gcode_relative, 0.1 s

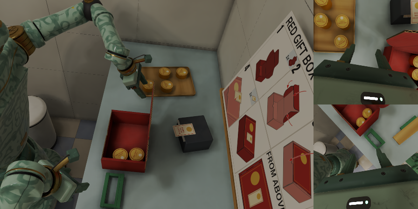R 475 -239 199, 25 44 -86, 87 -50 0, 61. L 617 205 118, 48 9 -87, 3 -100 -8, 61. Base. Camera 661 -527 919, 2 63 -77, 99 9 9

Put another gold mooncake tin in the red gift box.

T2 G91 G1 X16.3 Y22.4 Z-8.0 A-0.5 B-0.1 C-0.1 S61.4
